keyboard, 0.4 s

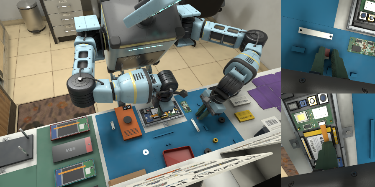R 119 740 501, 0 100 0, 32 0 -95, 0. L 305 749 497, -34 94 -10, -31 -1 95, 15. Base. Camera 770, 3 77 64, 100 -4 0

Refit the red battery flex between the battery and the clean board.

L> f6 x3
